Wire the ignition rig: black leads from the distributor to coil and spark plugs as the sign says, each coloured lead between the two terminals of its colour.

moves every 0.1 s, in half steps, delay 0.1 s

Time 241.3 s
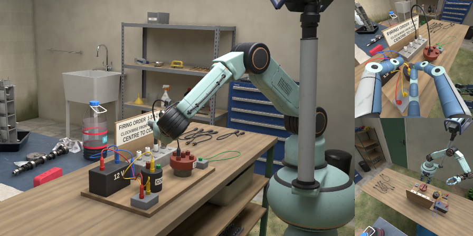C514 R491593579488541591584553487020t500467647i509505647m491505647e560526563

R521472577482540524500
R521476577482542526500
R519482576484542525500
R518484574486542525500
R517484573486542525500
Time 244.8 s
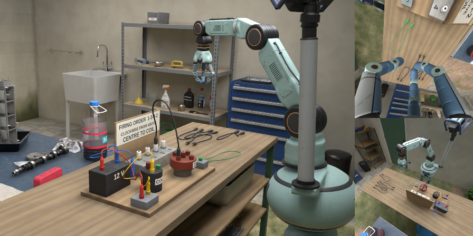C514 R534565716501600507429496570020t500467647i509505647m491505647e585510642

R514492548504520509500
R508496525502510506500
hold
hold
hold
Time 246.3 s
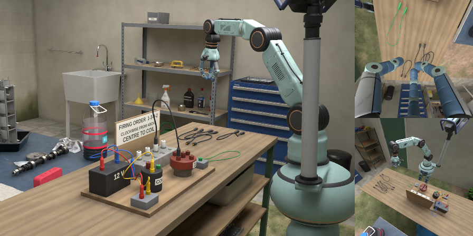C514 R543564735496599510439490578020t500467647i509505647m491505647e593513657

B500469500
B500468500
B500466500
B500464500
B500462501
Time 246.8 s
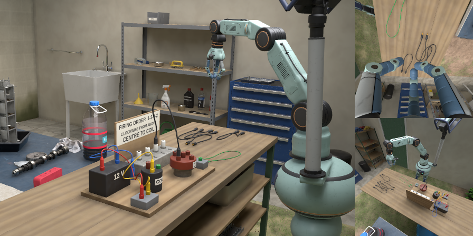C514 R552564751496599510439490578020t500467647i509505647m491505647e601513672

B500462501
B500462500
B500461500
B500462501
B500463501
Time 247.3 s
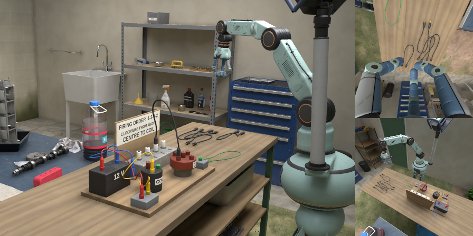C514 R562564769496599510439490578020t500467647i509505647m491505647e612513690

B500464500
B500465500
B500466500
B500468500
B500470501
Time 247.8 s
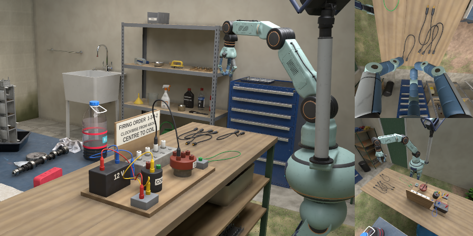C514 R572564786496599510439490578020t500467647i509505647m491505647e622513708

B500472501
B500474500
B500477500
B500481500
B500484500
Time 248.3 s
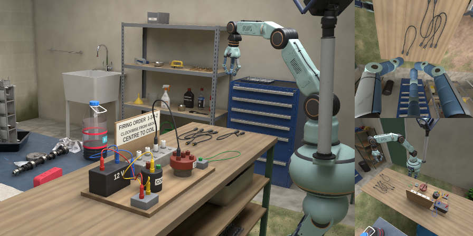C514 R579564799496599510438490578020t500467647i509505647m491505647e629513721

B500487500
B500491500
B500494500
hold
hold
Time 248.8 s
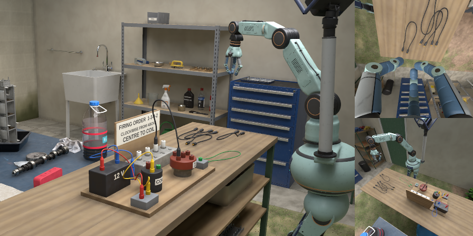C514 R581564803496599510438490578020t500467647i509505647m491505647e632513726

hold
R491524505
R484554513
R474578516
R470590518
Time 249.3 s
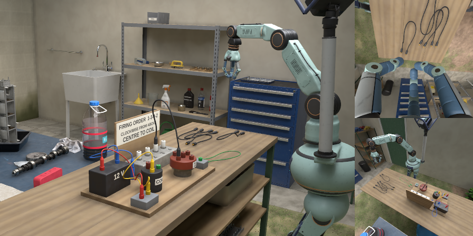C514 R579572805496599510439490578020t500467647i509505647m491505647e631514728

R469596519
R469600520
R467600521
R467598521503502501500
R467596521
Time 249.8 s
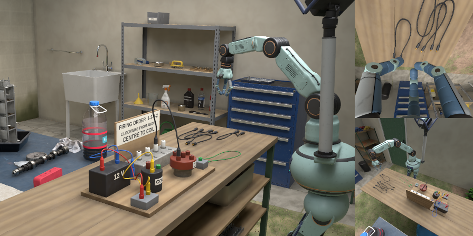C514 R570598811497599510439490578020t500467647i509505647m491505647e624524735

R469596520
R469598520
R471596520
R471596520
R472596517
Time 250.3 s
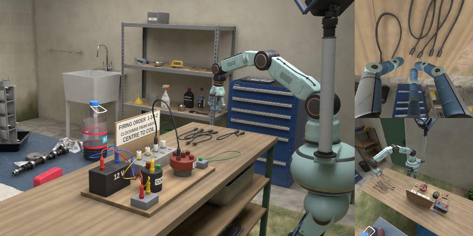C514 R562625816497599510439490579020t500467647i509505647m491505647e616541743

R478588515
R484578513
R490562508500502500500
R495544504
R499522503
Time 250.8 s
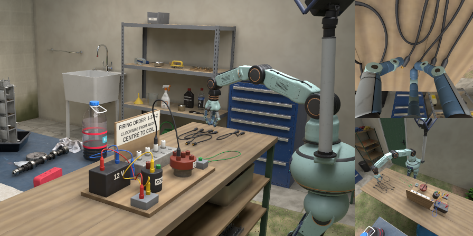C514 R557646820497599510440490579020t500467647i509505647m491505647e611560748

hold
hold
hold
hold
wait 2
R499512496
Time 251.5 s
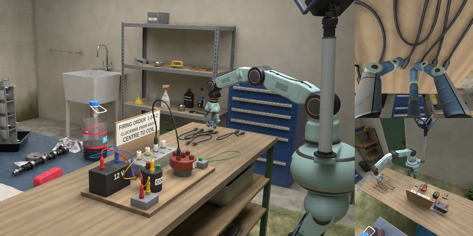C514 R557648820497599510440490579020t500467647i509505647m491505647e611562748

R495524493502498499500
R495534491
R495538491
R496534495502500499500
R498522501
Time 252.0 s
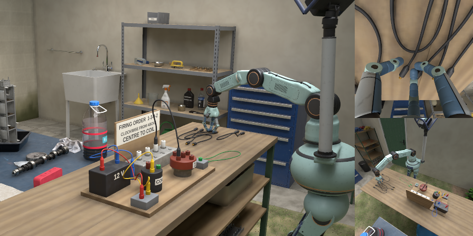C514 R556656818497599511439490579020t500467647i509505647m491505647e609565748

R500512500
hold
hold
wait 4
R499504503t500506500i495497500m505497500
R500508504
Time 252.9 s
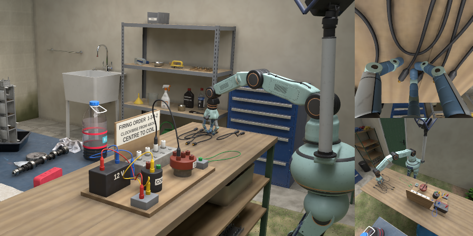C514 R556658818497599512439489579020t500467647i509505647m491505647e609566748

R501508502t500506500
Rt500506500
Rt500505500
Rt500506500
Rt500505500
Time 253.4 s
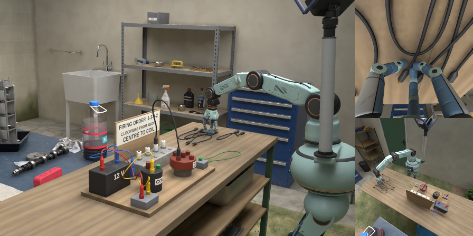C514 R556659819497599512439489579010t500476647i506503648m493503648e609568748

Rt500505500
Rt500505500
Rt500505500i494497499m507497499
Rt500506500
Rt500506499i494497498
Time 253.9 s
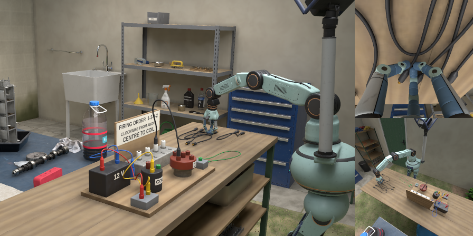C514 R556659819497599512439489579004t500483647i506503648m494503648e609568748

Rt500508499
Rt500517491i477488484m522488484
Rt500529481i463479465m536479465
Rt500538471i455474446m544474446
hold
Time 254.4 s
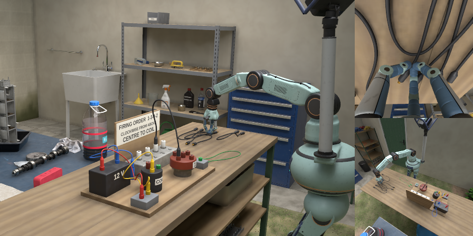C514 R556659819497599512439489579001t500486647i506502649m496502649e609568748

Rm543476448
Ri455476447
hold
hold
R500472500
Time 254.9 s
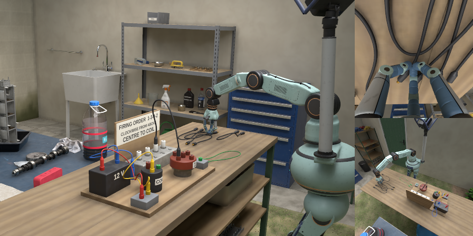C514 R556659819497599512439489579000t500486647i506502649m496501648e609568748

R500440500501500504500
R500410500501500508500
R502392499499502513500
R502384499498502516500
R503382497498502516500
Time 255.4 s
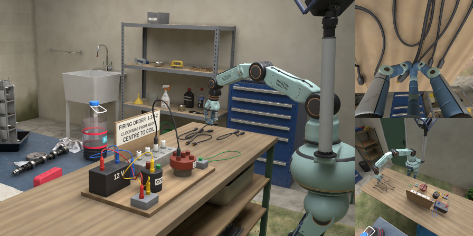C514 R555641819491599512440485579000t500486647i506502649m496501648e612554746

R503384492498500518500
R503386492496500519500
R505386490497500520500
R504386488500498522500
R505386485500498522500
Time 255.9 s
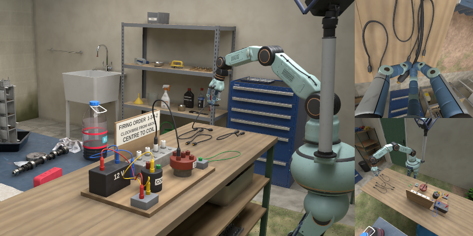C514 R556610817474596511444476579000t500486647i506502649m496501648e621533740

R505386485500496522500
R505388485500496523500
R504388483501496525500
R503390475501494525500
R502394467500494523500
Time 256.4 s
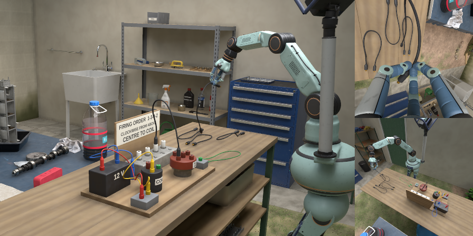C514 R557578812454588511448463577000t500486647i506502649m496501648e631518732

R498400451499492524500
R494414434496488523500
R492432417493486520500
R487448406488484520500
R484470399486484518500
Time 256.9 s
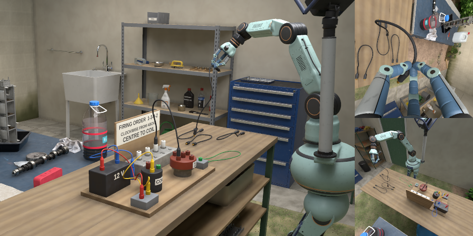C514 R555553796435576504451453573000t500486647i506502649m496501648e640505719

R482488393483484517500
R481498389481482516500
R481506391478482515500
R481510389476482516500
R481510389478482515500
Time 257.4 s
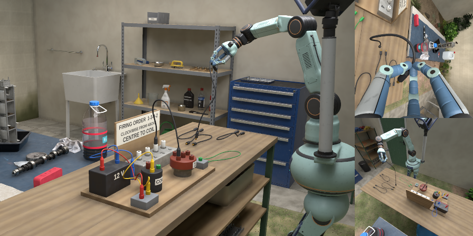C514 R550548766424563482447456573000t500486647i506502649m496501648e645498706

R480508388478482515500
R480508388478484515500
R481510389478484515500
R481510389476482516500
R481510389478484515500
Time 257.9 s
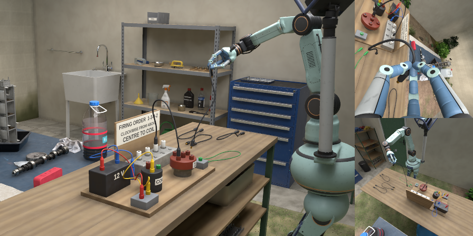C514 R544550735420545460442463572000t500486647i506502649m496501648e648495698

R479510390478484515500
R480510388477484513500
R479510390478484511500
R478514388480482510500
R480522392479484508500
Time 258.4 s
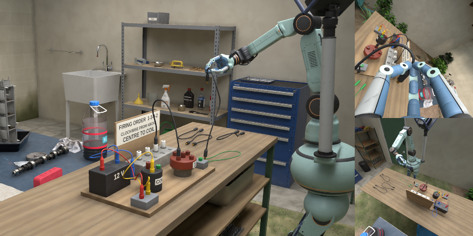C514 R538552704423525441436469571000t500486647i506502649m496501648e646495694

R481536396478486504500
R483550401476488499500
R485572416476492494500
R487590434479496489500
R493602460479502485500
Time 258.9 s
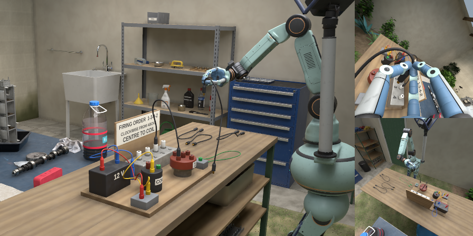C514 R533563676430509429429482568000t500486647i506502649m496501648e635499694

R498612477479508480500
R495614487484510481500
R489610487489510483500
R473606480490506487500
R457598472493504494500
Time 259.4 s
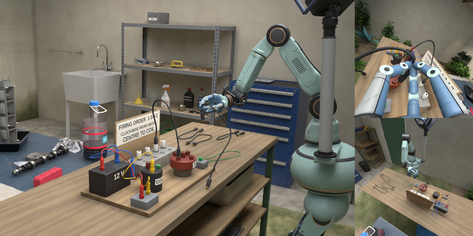C514 R531593669427509432432505574000t500486647i506502649m496501648e614511699

R437572458497500503500
R421548447500498511500
R419528446501496514500
R428518453502496516500
R446516465502496512500
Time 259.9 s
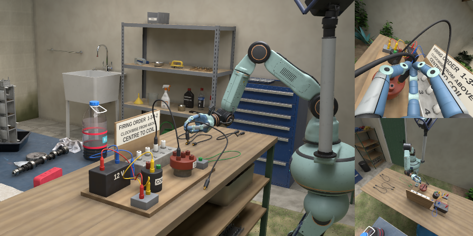C514 R513611657428503431431505573000t500486647i506501649m496501648e594530695

R463518476501496508500
R482510488
R495502498
hold
hold
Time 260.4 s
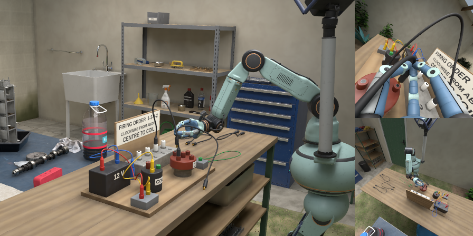C514 R504614651429499429429499571000t500486647i506501649m496501648e588538692

hold
hold
hold
R499508496504500505500
R495518491506500510500
R495520493506500510500
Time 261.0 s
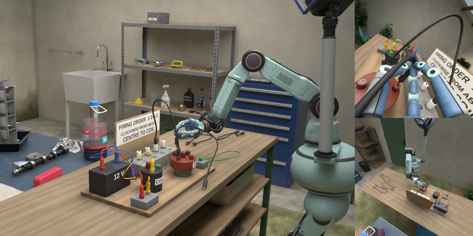C514 R504615651429499429429497571000t500486647i506501649m496501648e588539692

R499514498505500507500
hold
R500502500
hold
hold
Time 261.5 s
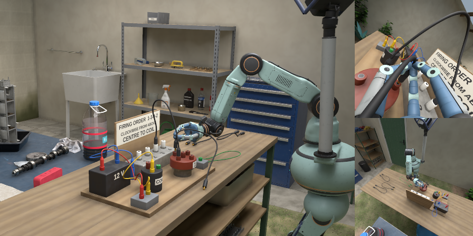C514 R504618651429498429430491571000t500486647i506501649m496501648e586542692

hold
R500502500
R499506498501500502500
R497510497
R497512499
R500512500
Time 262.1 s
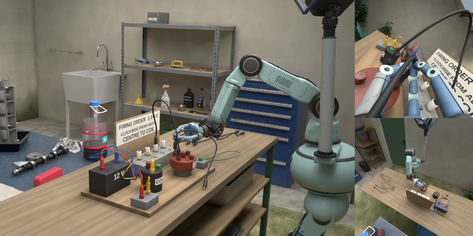C514 R503619650429497429430491571000t500486647i506501649m496501648e585543691

R502512499
R502512499
R498500501
hold
hold
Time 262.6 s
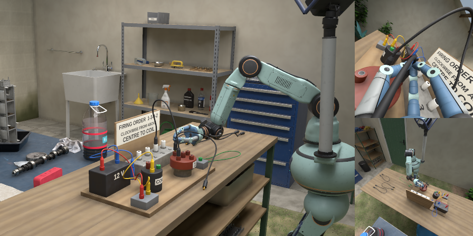C514 R503620650429497429430490571000t500486647i506502649m496501648e585544691

R500502500
hold
hold
hold
R500494500
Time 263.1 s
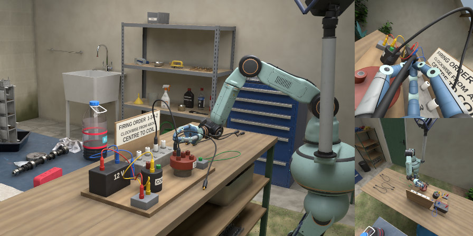C514 R503620650429497429430491571000t500486647i506502649m496501648e585544691

R502484499
R501476497
R501474497
R503478497
R503484497
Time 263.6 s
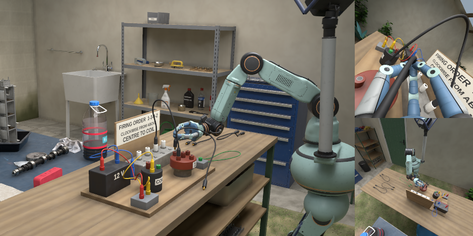C514 R503616650429497429430490571000t500486647i506501649m496501648e587540691

R501492497
R500496500
hold
hold
hold
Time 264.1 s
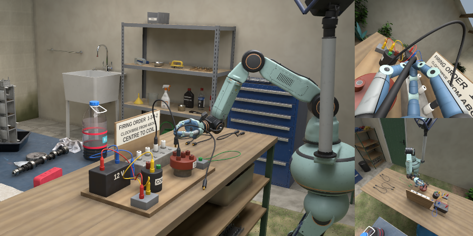C514 R504613649429497429430490571000t500486647i506502649m496501648e588538691

hold
hold
R499512503499500498500
R498522505
R497522503499500498500
R498518501
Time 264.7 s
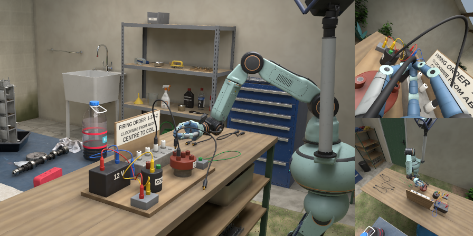C514 R504616650429498429430491571000t500486647i506502649m496501648e587540691

R500510500499500498500
hold
hold
hold
R500502500
R500508500
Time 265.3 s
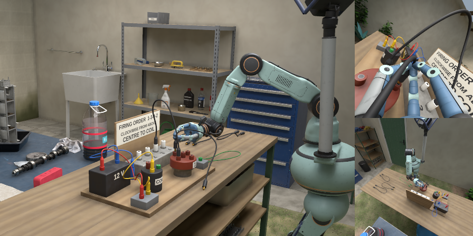C514 R503618650429498429430492571000t500486647i506502649m496501648e586542691

R500510500
R500512500
R500512500
R500512500
hold
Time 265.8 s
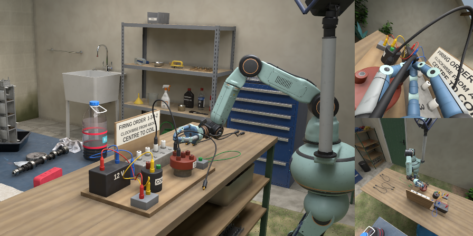C514 R503620650429497429430492571000t500486647i506502649m496501648e585544691

R500500500
hold
hold
hold
hold
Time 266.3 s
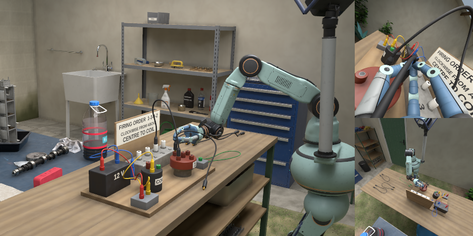C514 R503620650429498429430492571000t500486647i506502649m496501648e585544692

hold
hold
R497504499
hold
R499508498
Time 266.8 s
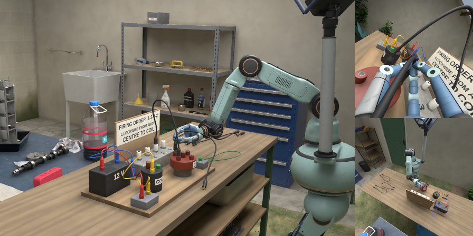C514 R503620650429498429430492571000t500486647i506502649m496501648e585544691

R499514498
R500518500
R500518500
R500520500
R501524497
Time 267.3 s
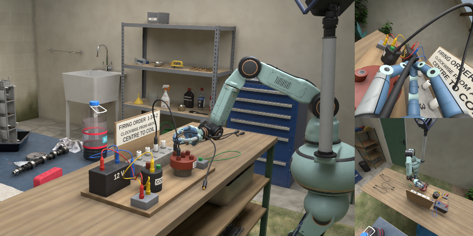C514 R503622650429497429430492571000t500486647i506502649m497501648e584546692

R501526497
R499528498
R500528500503500497500
R500530500
R499534498
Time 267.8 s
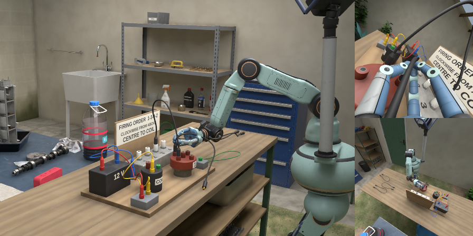C514 R503623650429496429430492571000t500486647i506502649m497501648e583548692

R501538497
R497502499501500497500
R497500497502500495500
hold
hold
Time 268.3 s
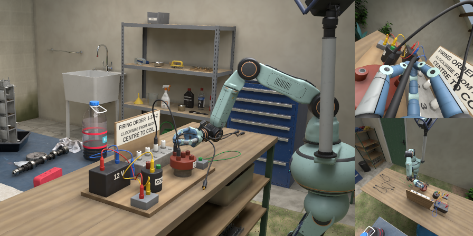C514 R503623650429496429430492571000t500486647i506501649m497500648e584547692

hold
hold
R502508499503500497500t500524484i463480463m534482465
Rt500491498i494499494m502500496
Rt500482499i504504499m493505500
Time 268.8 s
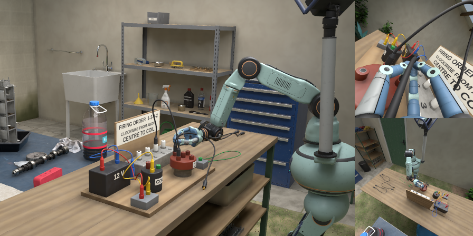C514 R503623650429497429430492571000t500485647i506501649m497500648e584547692

Rt500483500i502504498m494505499
Rt500488501
Ri499501499m496501500
Rm495501501
Rm495500502
Rm495499503
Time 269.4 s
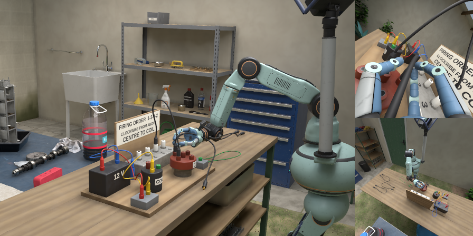C514 R503624650429498429430492571020t500466647i509505647m491506646e584547692

Rm497498503
Rm499497502
Rm501496500
R500502500m502496498
R504500516m502496496
R510498537m502497495
R510496560m501500497
